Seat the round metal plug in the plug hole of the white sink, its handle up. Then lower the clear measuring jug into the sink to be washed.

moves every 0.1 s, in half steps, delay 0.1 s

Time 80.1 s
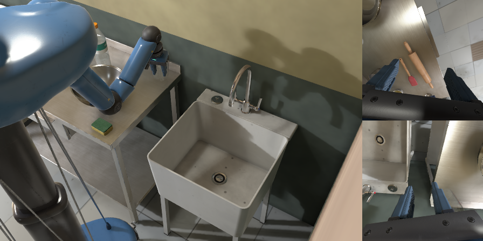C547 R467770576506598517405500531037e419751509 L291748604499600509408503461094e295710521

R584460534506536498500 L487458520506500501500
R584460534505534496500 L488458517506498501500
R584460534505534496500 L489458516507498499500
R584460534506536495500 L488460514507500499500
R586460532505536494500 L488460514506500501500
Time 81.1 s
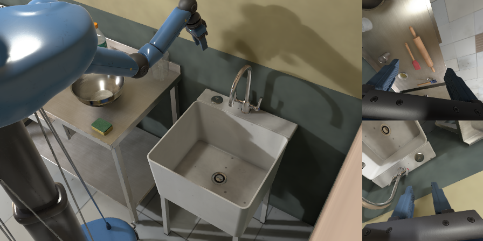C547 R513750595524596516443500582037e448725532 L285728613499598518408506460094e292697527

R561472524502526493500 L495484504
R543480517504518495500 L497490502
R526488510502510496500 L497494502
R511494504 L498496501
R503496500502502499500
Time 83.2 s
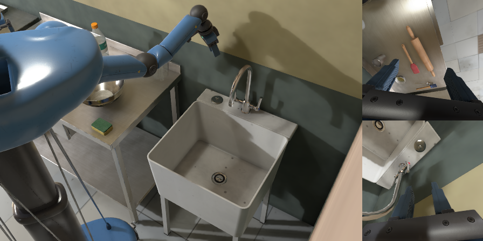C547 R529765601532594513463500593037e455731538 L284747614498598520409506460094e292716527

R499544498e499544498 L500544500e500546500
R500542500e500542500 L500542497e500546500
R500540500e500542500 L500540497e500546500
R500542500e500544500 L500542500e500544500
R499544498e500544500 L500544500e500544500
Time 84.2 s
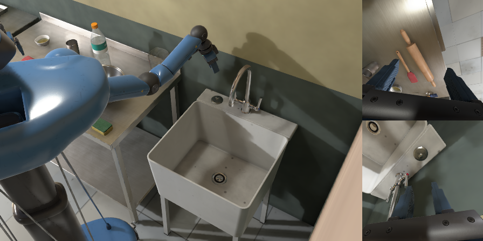C547 R528789601532594513463500593037e455755539 L284771614498598520409506460094e292740527

R502544499e500544500 L499544498e499546498
R499542498e500544500 L500542500e500544500
R499542498e500544500 L500542500e500544500
R500544500e500544500 L500544500e500546500
R500542500e500542500 L500542500e500546500
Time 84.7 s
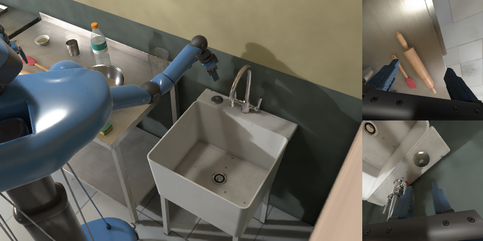C547 R528801600532594513463500593037e455768538 L284782614498598520409506460094e292753527

R500540500e500544500 L500542500e500546500
R500542500e500544500 L500542500e500546500
R499544498e500544500 L500544500e500546500
R499542498e500544500 L500540500e500544500
R500534500e500540500 L499534498e500542500
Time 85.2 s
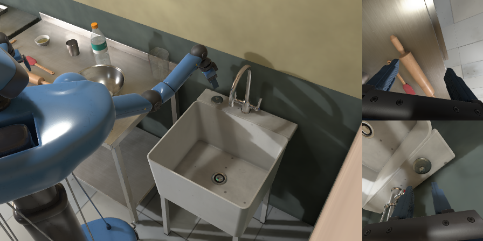C547 R528814601532594513463500593037e455780539 L284796614498598520409506460094e292765527

R500526500e501532502 L499526498e500534500
R500518500e500522500 L500518500e500524500
R502510499 L500510500
R500504497
hold
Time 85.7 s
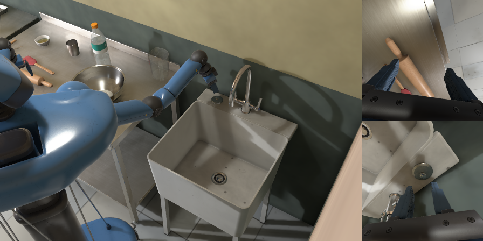C547 R529821601532594513463500593037e456788539 L284802614498598520409506460094e291772528

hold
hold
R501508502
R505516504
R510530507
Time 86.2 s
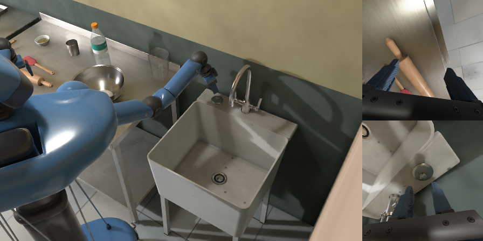C547 R529822601532594513463500593037e455788539 L284802614498598520409506460094e291772528

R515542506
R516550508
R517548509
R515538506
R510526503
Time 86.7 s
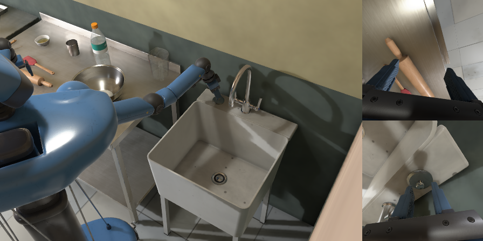C547 R533834603532594512463500593037e457784539 L284802614498598520409506460094e291772528

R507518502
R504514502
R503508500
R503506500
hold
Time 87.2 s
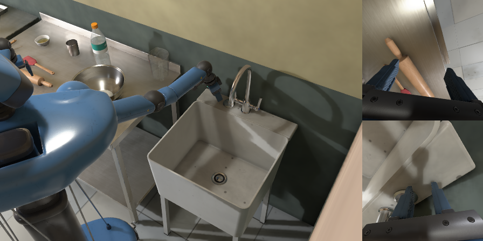C547 R534839603532594513463500593037e458781540 L284802614498598520409506460094e291772528

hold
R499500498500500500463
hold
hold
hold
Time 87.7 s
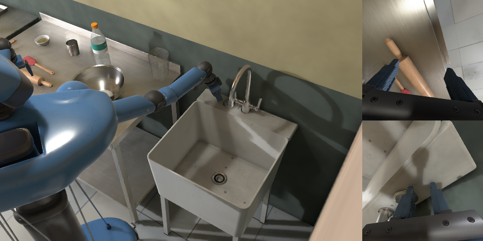C547 R535839603532594513463500593026e459781540 L284802614498598520409506460094e291772528

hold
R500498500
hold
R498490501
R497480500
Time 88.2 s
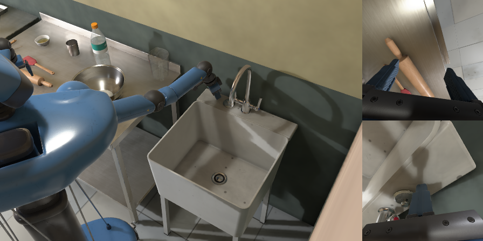C547 R535839603532594513463500593000e459781540 L284802614498598520409506460094e291772528

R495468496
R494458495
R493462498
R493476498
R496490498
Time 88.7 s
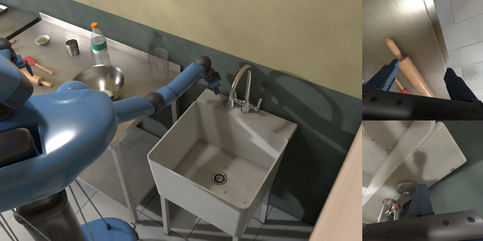C547 R533830603532594513463500593000e458783540 L284802614498598520409506460094e291772528

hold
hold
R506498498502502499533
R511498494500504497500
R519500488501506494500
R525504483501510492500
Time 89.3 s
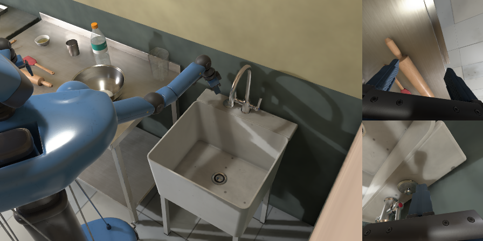C547 R534829602533594512464500593000e458783540 L284802614498598520409506460094e291772528

R533510480503516490500
R538512481505518486500
R541516484503518485500
R537522486502518486500
R529522492503516488500
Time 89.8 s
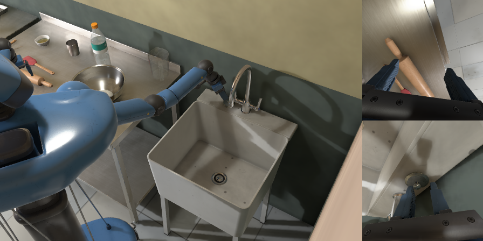C547 R542831598543590510476501597033e459784538 L284802614498598520409506460094e291772528

R522518496503512490500
R515514496501508494500
R509510498502506496500
R506506501502504496500
R503506500
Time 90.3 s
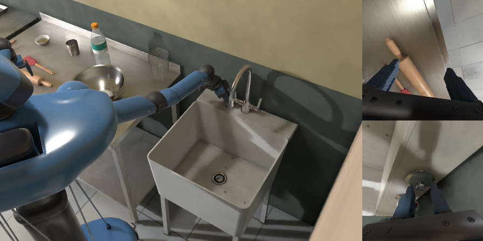C547 R549837596552585506489500599033e460781539 L284802614498598520409506460094e291772528

R503502500500502500500
R503502498500502500500
hold
hold
R500498500500500500467
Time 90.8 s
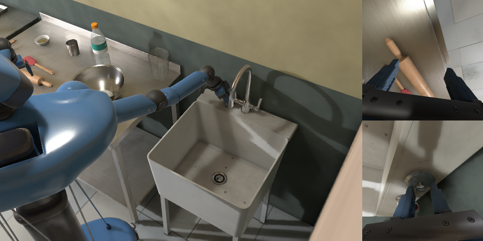C547 R550838596552585505490500600033e460779539 L284802614498598520409506460094e291772528

hold
hold
hold
hold
hold
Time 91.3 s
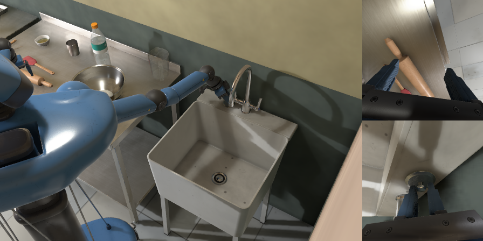C547 R550838596553585505490500600019e461779539 L284802614498598520409506460094e291772528

hold
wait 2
R500496500
R497494500
R494490499
R489486499
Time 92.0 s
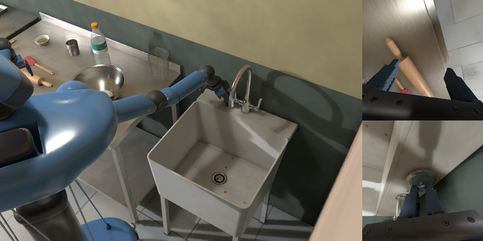C547 R549837596552585505490500600018e460779539 L284802614498598520409506460094e291772528

R483480498
R476478498
R473480498
R475484497
R482490496
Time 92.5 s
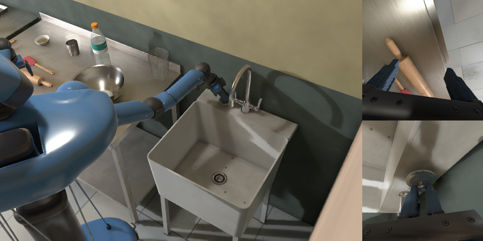C547 R544832596553585505490500600018e456788538 L284802614498598520409506460094e291772528

R490494497
R496496498
hold
hold
R498496497
R491492492500502500500
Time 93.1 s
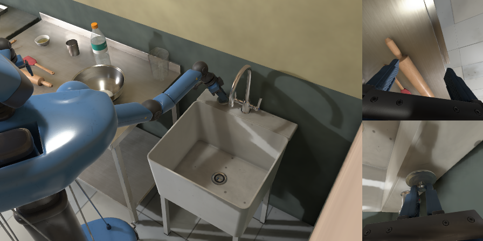C547 R542831596552585505490500600018e454791537 L284802614498598520409506460094e291772528

R483488481
R478484469500504500500
R474484450500508500500
R469490430500512500500
R474504414500516500500
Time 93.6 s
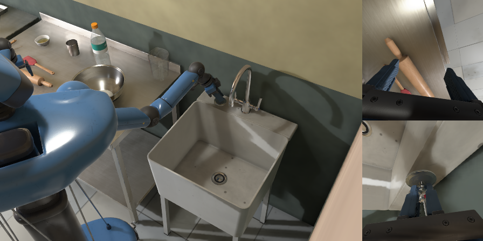C547 R538828590553585504493500600018e451800533 L284802614498598520409506460094e291772528

R481522406499518498500
R490544409499520498500
R499562417498520501500
R508574428498518501500
R512584437500516500500
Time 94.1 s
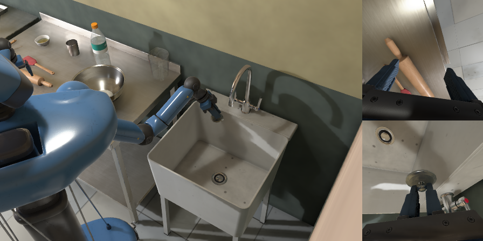C547 R532836565553585495510500599018e444814520 L284802614498598520409506460094e291772528

R517588444500518500500
R518590448500520500500
R518592451500522500500
R517592454500522500500
R516590455500522500500
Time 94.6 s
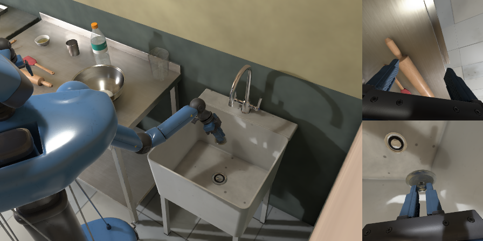C547 R537861549550585485529500596018e442819512 L284802614498598520409506460094e291772528

R514592456500522500500
R510594457500520500500
R505594461500518500500
R497588464500512500500
R493578468500508500500
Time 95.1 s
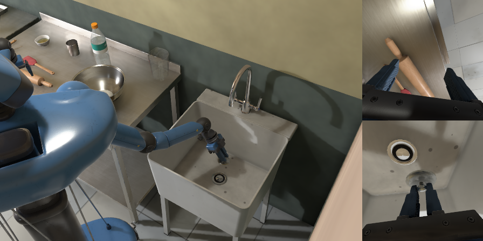C547 R540888537546585474547501588018e448815512 L284802614498598520409506460094e291772528

R489562476
R492544483502500499500
R493530488
R497516492
R498506497
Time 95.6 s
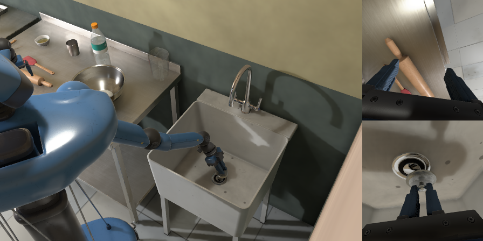C547 R538903531546585473550500586018e453811513 L284802614498598520409506460094e291772528

hold
hold
hold
R498504497500498500500
R494508495
R488516491500496500500
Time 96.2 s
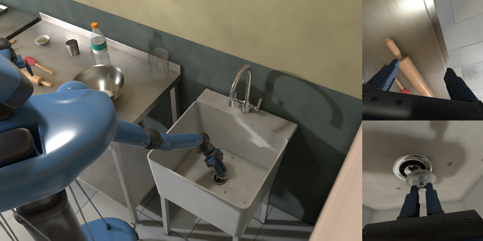C547 R538905530546585473550500587018e453811513 L284802614498598520409506460094e291772528

R485520491500494500500
R487520493500494500500
R492516496502494499500
R495512496500496500500
R499506498500498500500
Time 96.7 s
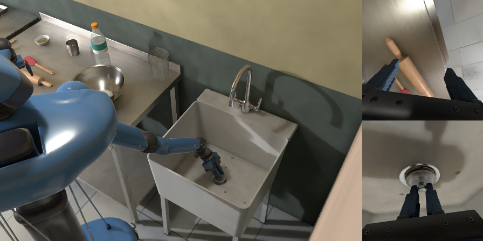C547 R535909528547585476546500589018e449815510 L284802614498598520409506460094e291772528

R500504500500498500500
R500506500 L502500499
hold
hold
hold
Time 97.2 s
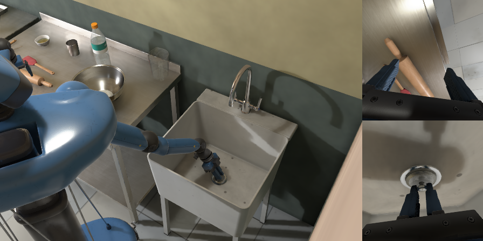C547 R534910528547585476544500590018e450814511 L284803614498598520409507460094e292773528

R500506500500500500534
hold
hold
R502502499
hold
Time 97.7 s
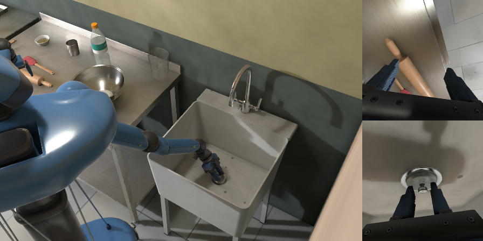C547 R534911528547585476544500590033e451813511 L284803614498598520409506460094e292773528

hold
R500494500
R503492500
R505484504
R509472505
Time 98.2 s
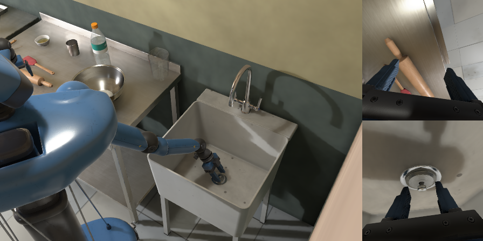C547 R535910528548585477544500590052e450814510 L284802614498598520409506460094e291773528

R506458505496498505500
R498448501491498515500
R489436509489492521500
R484420525490484526500
R478414540494476525500
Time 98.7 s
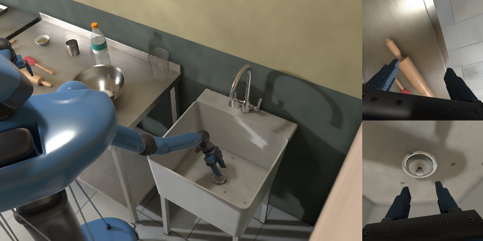C547 R535898530540588473541509591052e447817509 L284802614498598520409506460094e292773528

R474412551499470521500
R470412556503468518500
R466414561508466514500
R466416564509466511500
R466418567509466508500
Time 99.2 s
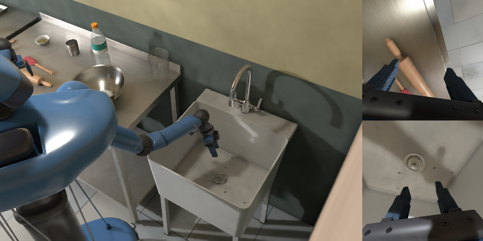C547 R527874544530594484512514598052e443819510 L284802614498598520409506460094e292773528

R463418569509466505500
R460420569511468504500
R460420569510468503500
R461420571510468503500
R461422571510470500500
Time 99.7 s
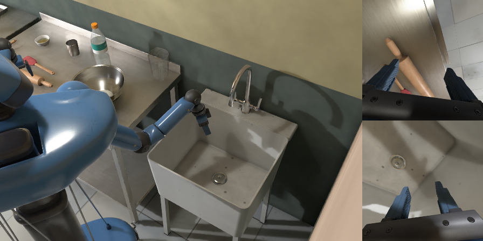C547 R517851563528596501479505598052e440819515 L284802614498598520409506460094e292773528

R460424569510472500500
R458424570510472500500
R457422571510472500500
R457424571509472498500
R455426573510472497500
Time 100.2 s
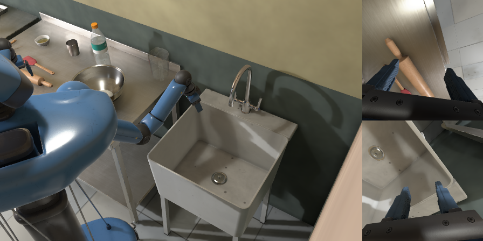C547 R505829583525595518453496588052e441814524 L284802614498598520409506460094e292773528

R453426574510472497500
R452428572509472498500
R452430572509472498500
R451432573508472497500
R447434576508470497500
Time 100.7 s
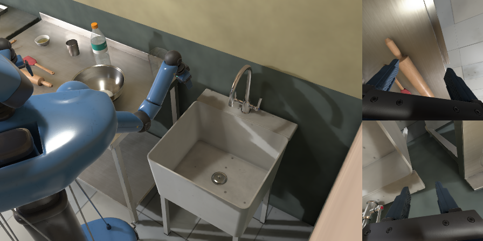C547 R493811601522593531433491573052e441805535 L284802614498598520409506460094e292773528

R446438577508470497500
R444444578505472496500
R443450580505472496500
R446460577504474495500
R453474567502478496500
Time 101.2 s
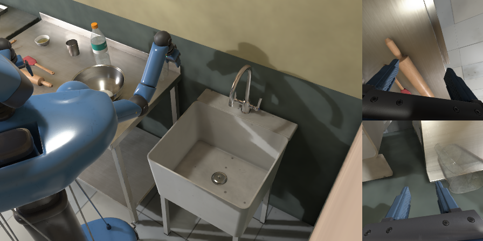C547 R478794623515590541415490551052e438793548 L284802614498598520409506460094e292773528

R464484551502484496500
R477492533502490496500
R489498516502494499500
R496498505
hold
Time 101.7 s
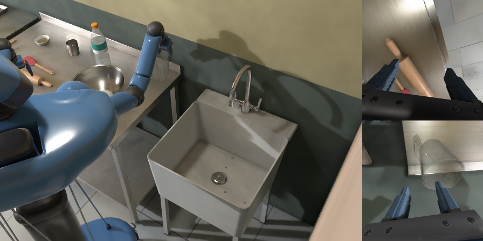C547 R468789637511589544407493537052e434786555 L284803614498598520409506460094e292773528

R500498500500500500500
hold
hold
R501508502
R503520508
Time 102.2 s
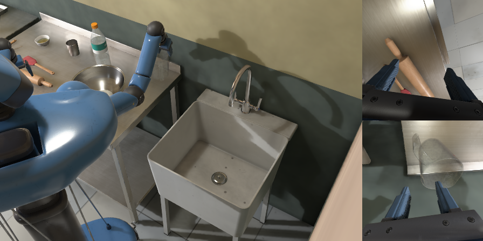C547 R468789638511589545407493536052e434786555 L284802614498598520409506460094e292773528

R505536514
R506550521
R506558524
R504558522
R503546518
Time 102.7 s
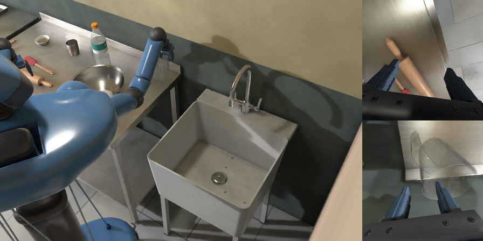C547 R469802643510589545407493536052e433788554 L284802614498598520409506460094e292773528

R503532513
R503522508
R502516506
hold
hold
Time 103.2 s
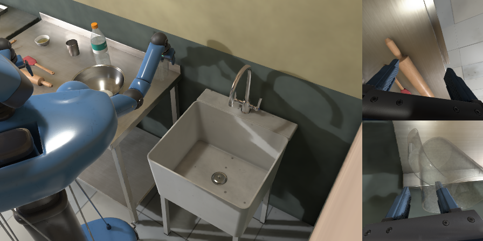C547 R470809646511589545407493536052e433790553 L284802614498598520409506460094e292773528

R500498500500500500460
R500500500500500500460
R500498500500500500460
hold
R502498499500500500460
R500500497500500500472
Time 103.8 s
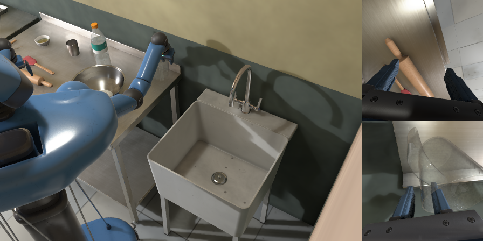C547 R470809646511589545407493536035e433789554 L284802614498598520409506460094e292773528

hold
R500500500
hold
R500494500
R500486500
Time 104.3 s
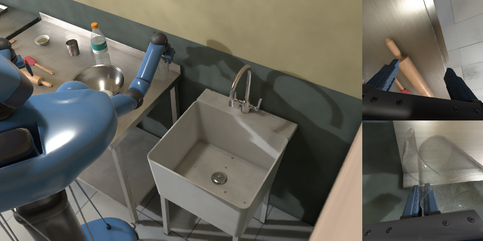C547 R470809646511589544407493536011e433789554 L284802614498598520409506460094e292773528

R500470500
R499458498
R498450497
R499452498
R500464500
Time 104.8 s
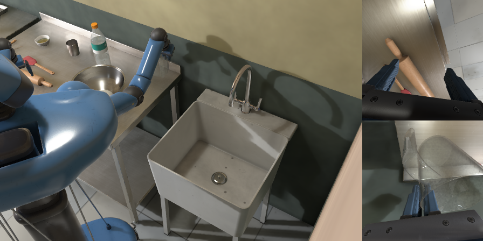C547 R470804646511589544407493536011e433786555 L284803614498598519409506460094e292773528

R499478498
R499488498
R499494498501500502500
hold
hold
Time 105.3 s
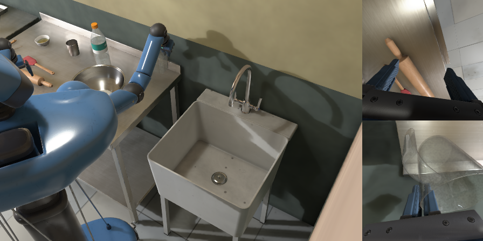C547 R470797646511589545407493536011e434784556 L284803614498598519409506460094e292773528

hold
hold
R500494497
hold
hold
R499496498
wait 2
R503496490501498502500
R508494478501494502500
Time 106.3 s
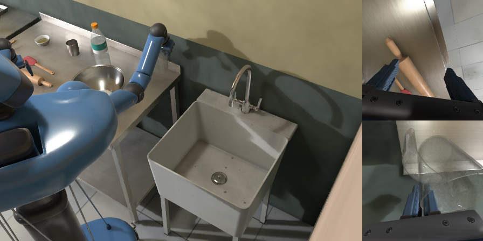C547 R470797646511589545407493536011e434784556 L284803614498598519409506460094e292773528

R518492461500490500500
R526492445500490500500
R538494428500490503500
R550494418500490503500
R558496415
